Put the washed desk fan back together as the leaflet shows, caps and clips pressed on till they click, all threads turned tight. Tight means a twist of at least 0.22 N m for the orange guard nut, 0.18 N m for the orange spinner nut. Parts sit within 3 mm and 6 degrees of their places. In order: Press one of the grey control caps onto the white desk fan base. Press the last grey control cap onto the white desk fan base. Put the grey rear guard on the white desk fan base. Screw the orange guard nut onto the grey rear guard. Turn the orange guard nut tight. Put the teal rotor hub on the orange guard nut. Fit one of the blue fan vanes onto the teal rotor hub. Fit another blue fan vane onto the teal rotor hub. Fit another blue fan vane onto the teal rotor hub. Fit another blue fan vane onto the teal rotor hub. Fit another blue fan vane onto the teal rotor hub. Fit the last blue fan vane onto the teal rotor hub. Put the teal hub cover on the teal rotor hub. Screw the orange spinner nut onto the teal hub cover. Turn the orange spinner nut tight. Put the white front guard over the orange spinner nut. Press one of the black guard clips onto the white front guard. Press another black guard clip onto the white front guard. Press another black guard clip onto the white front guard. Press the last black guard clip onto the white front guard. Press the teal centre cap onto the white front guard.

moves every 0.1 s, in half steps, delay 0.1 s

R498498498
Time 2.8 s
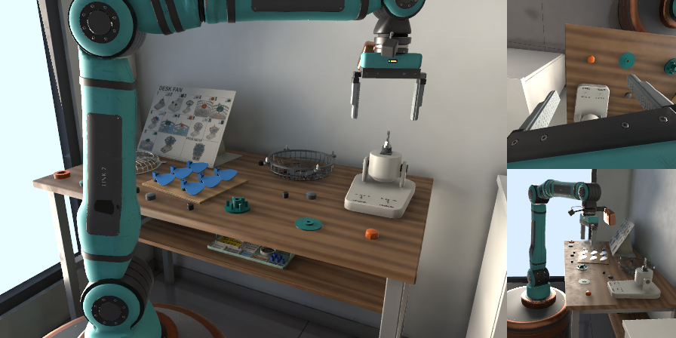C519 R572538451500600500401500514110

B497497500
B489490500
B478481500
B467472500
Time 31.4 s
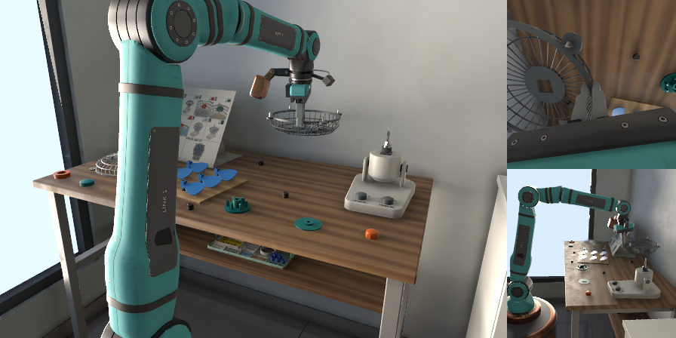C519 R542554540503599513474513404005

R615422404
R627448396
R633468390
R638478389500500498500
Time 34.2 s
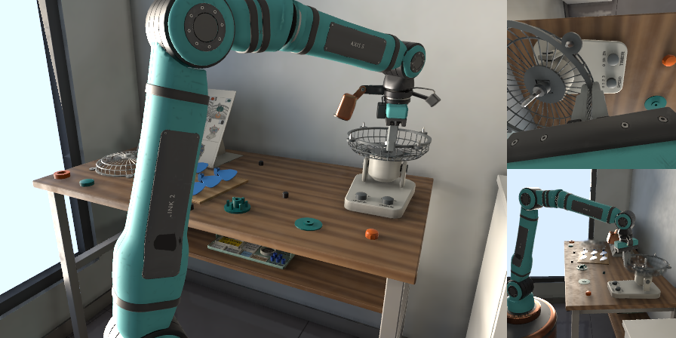C519 R595568498504599513474514404005

R498498498500500500540
R498498498500500500540
R498498500500500500530
hold
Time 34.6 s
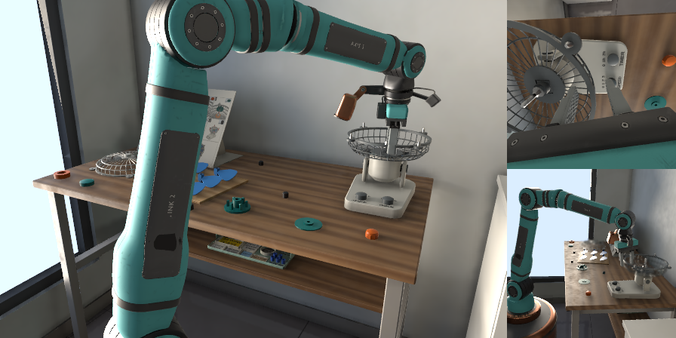C519 R595568498504599513474514404064

hold
R498492498
R498472498
R494448499
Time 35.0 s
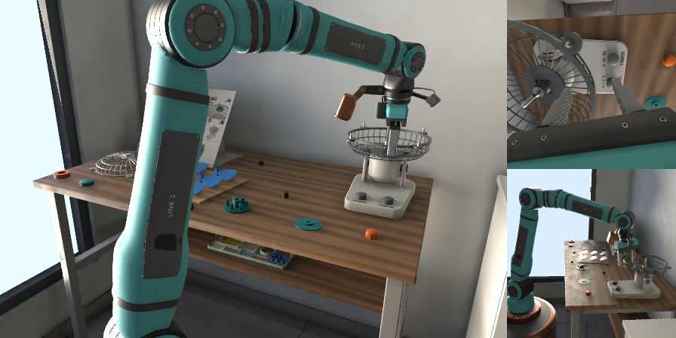C519 R595567498504599513474513404064

R477424503500494500500
R452414510498488500500
R409430520498482500500
R369454529498478500500
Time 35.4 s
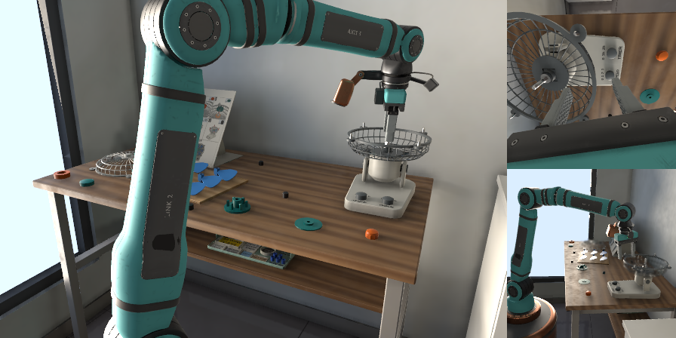C519 R590555499503599513479513403064

R340482536498476500500
R328498538498476502500
R323508539498476502500
R323514539498478502500
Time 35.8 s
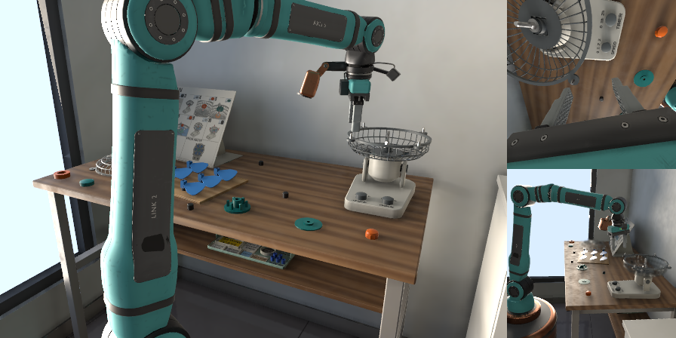C519 R564554506501599511491511401064

R321514539498478502500
R321516539498478502500
R321516541498476502500
R321516541498476502500
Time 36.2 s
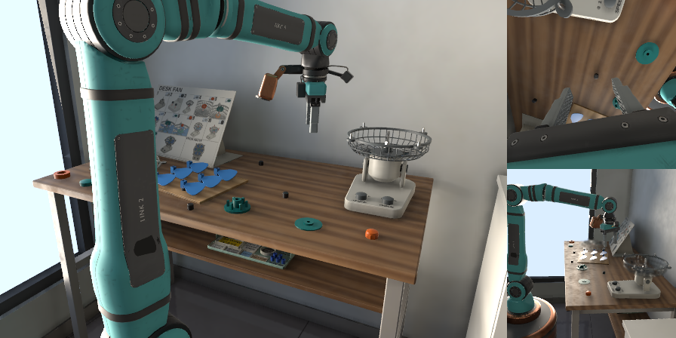C519 R533557513500600510505510401064

R321516541498476502500
R321514539500478502500
R321516539500478502500
R323514539500478502500
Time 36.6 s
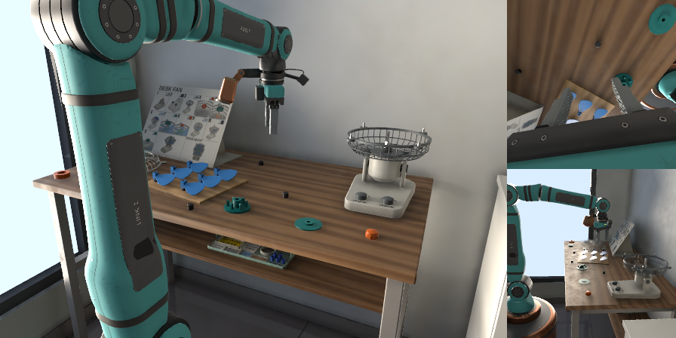C519 R509559519499600509515509402064

R323516541498478502500
R323516541498476502500
R321516541498476500500
R321516539498476502500
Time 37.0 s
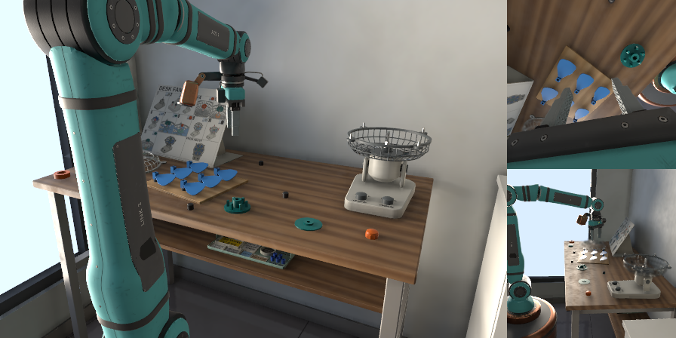C519 R482562525499600507528507404064

R321516541500478502500
R323516541500478502500
R323516541500478502500
R323516541498476502500
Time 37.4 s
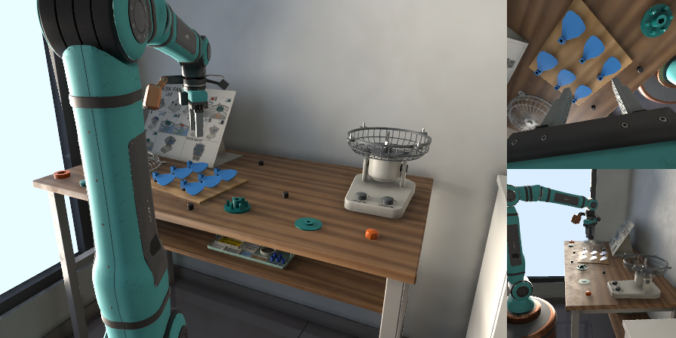C519 R451565533498600506540506409064

R323516541498476502500
R321516541498478500500
R321516541498478500500
R321516541498478500500
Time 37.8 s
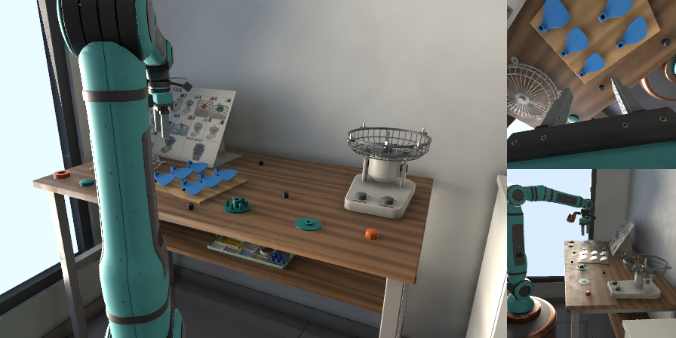C519 R426567538498600504550505413064

R323516541498476502500
R323516541498476502500
R323516541498478502500
R323518541498478500500
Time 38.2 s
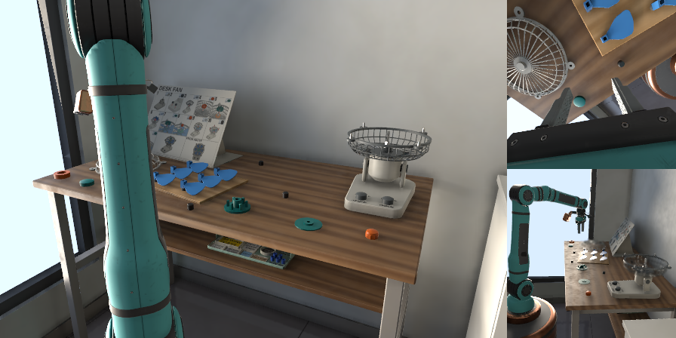C519 R395570546498600502561503421064

R323516541498478500500
R323516541500476500500
R323518541500476502500
R325522542500476502500
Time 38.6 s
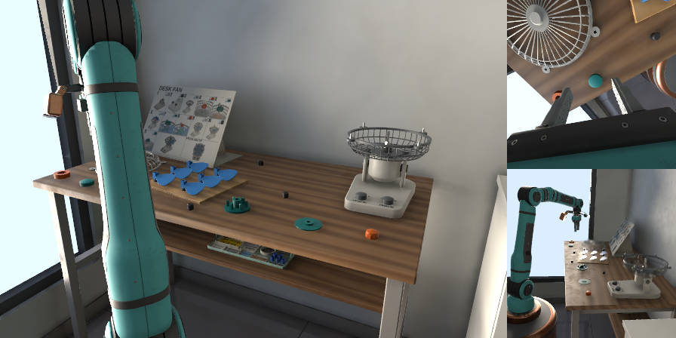C519 R371573552499600502570502428064

R327532540498476500500
R336548539498476500500
R365580531498474500500
R404610522498476500500
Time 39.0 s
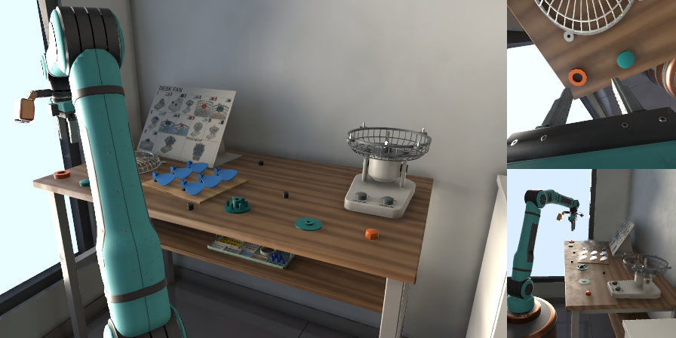C519 R345580558500600500579500438064

R446614511500480500500
R475600505500486500500
R492564501
hold
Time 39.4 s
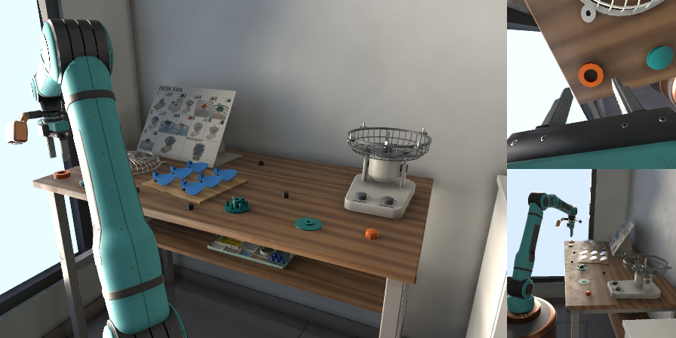C519 R338596560500600500584500446064

hold
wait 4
R502496498
R504496499
hold
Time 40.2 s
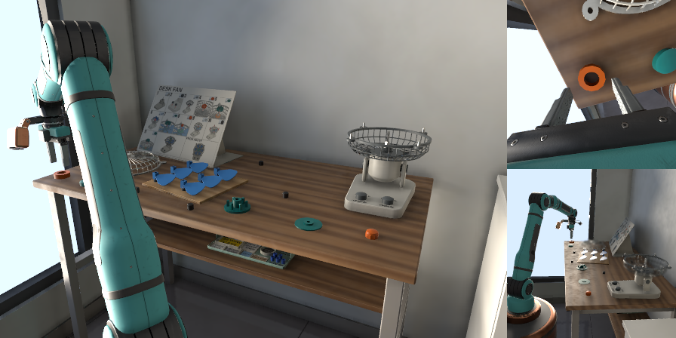C519 R339598560500600500584500446064

hold
hold
R502520498500498500500
R502542498
R502558498
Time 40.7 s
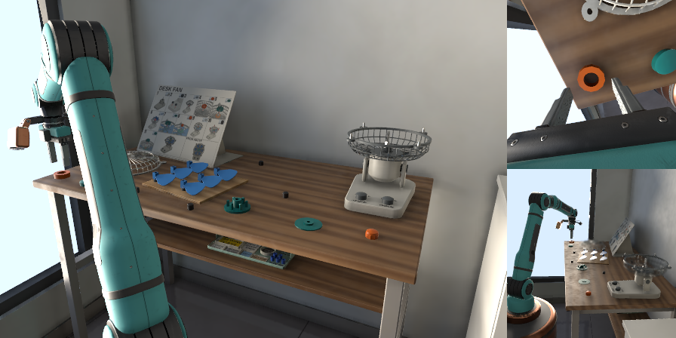C519 R339599560500600500584500446064

R502558498
R502540498
hold
hold
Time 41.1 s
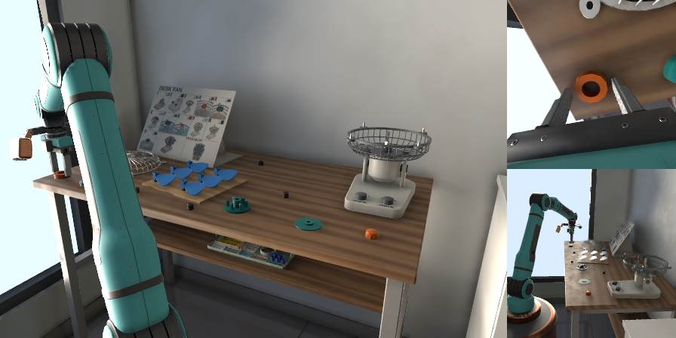C519 R339608560500600500585500447064

hold
hold
R500498498500500500460
R500496498500500500460
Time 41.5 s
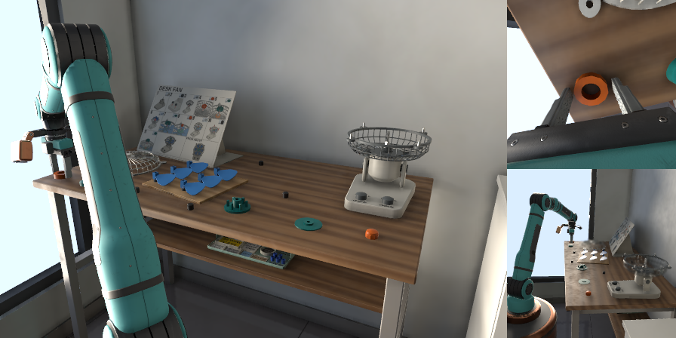C519 R339608560500600500585500447063

R500496498500500500460
R502496498500500500490
R502484498500500500490
R502460498500502500490
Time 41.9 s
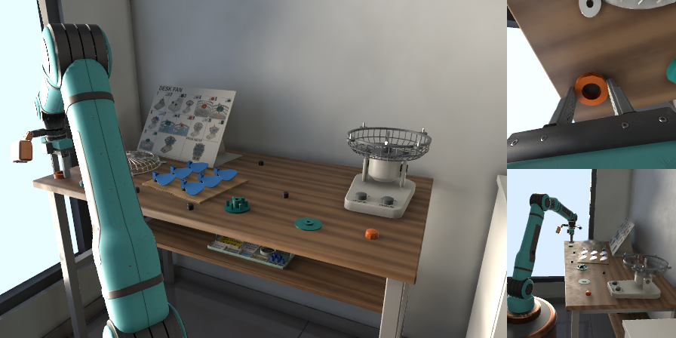C519 R339608560500600500585500447049

R508424497500506500500
R521386495500510500500
R545362492500512500500
R576358488500514500500
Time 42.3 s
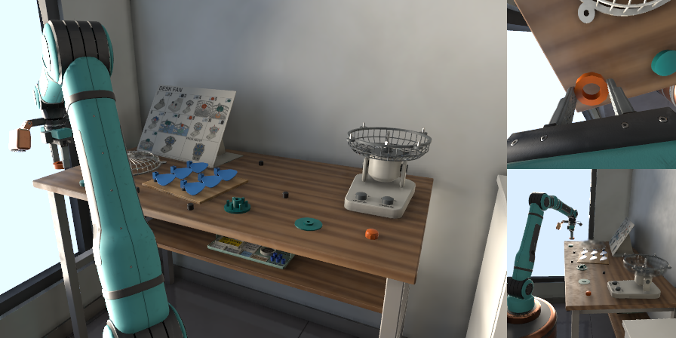C519 R341594559500600500582500443049

R609374484500516500500
R640402480500518500500
R658430476500516500500
R671454476500514500500
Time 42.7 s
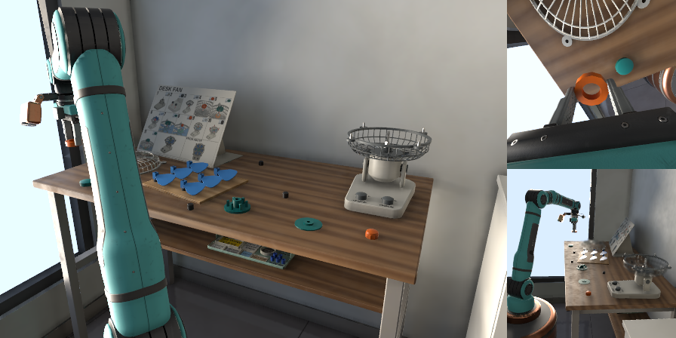C519 R361577557499600500577500436049

R675468474500514498500
R677474475500514498500
R677478475500514498500
R679478475500514498500
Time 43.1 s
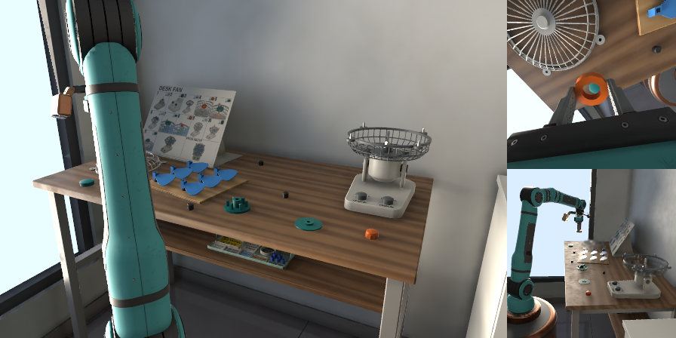C519 R388572553499600500572500431049

R679478473500514498500
R679478473500514498500
R679478473500514498500
R679478475500514498500
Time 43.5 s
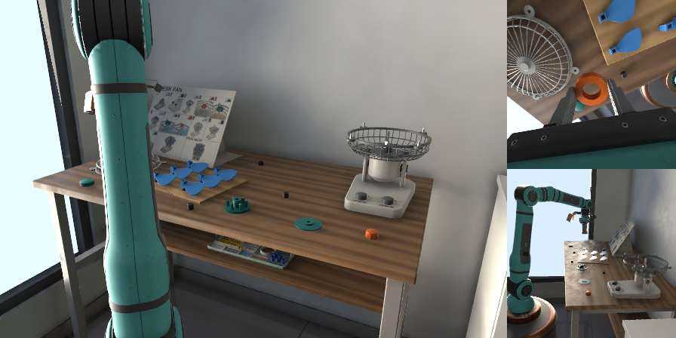C519 R416569550499600500567500426049

R679478475500514498500
R679478475500514498500
R679480475500514498500
R679478475500512498500
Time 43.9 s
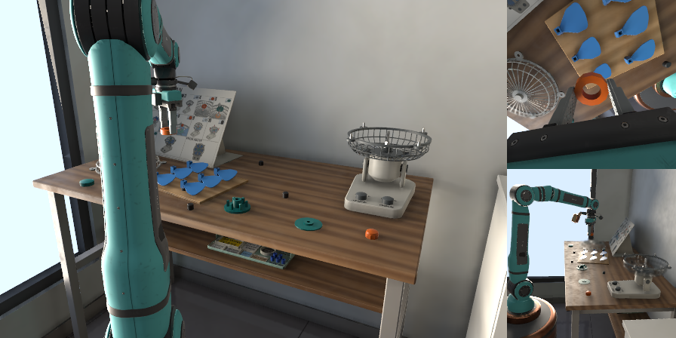C519 R447566545499600500560500420049

R679480475500512498500
R679480475500514498500
R679478475500514498500
R679478475498514498500
